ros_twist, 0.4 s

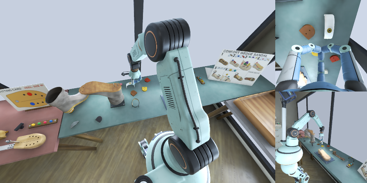R 517 12 88, 0 0 -100, 73 -68 0, 0, tips 0 -8 133, 7 4 133, -7 4 133. Base. Camera 38 184 717, 51 -21 -84, -38 -93 0

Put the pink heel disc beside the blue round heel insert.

twist: {linear: {x: -0.001, y: -0.001, z: 0.000}, angular: {x: 0.00, y: 0.00, z: 0.00}}
gripper: {position: 0.020}
thumb: {thumb_x: 0.000, thumb_y: -0.038, thumb_z: 0.002}
index: {index_x: 0.036, index_y: 0.021, index_z: 0.002}
middle: {middle_x: -0.034, middle_y: 0.020, middle_z: 0.002}
cmd_vel: {linear: {x: 0.000, y: 0.000}, angular: {z: 0.000}}
